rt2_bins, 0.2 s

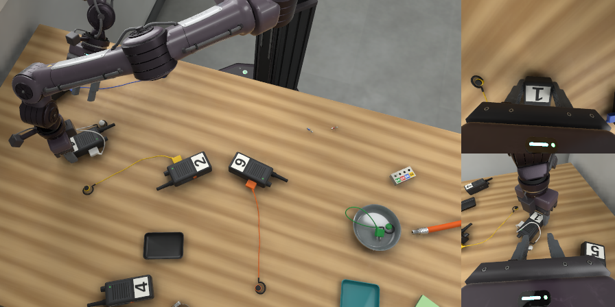R 549 97 117, 57 51 -64, 66 -75 0, 38. L 646 180 19, 0 0 -100, 2 -100 0, 56. Base. Camera 456 830 1127, -17 -37 -91, -91 42 0

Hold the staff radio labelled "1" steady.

0 128 128 128 128 128 128 167 128 128 128 128 128 128 100 128 128 128
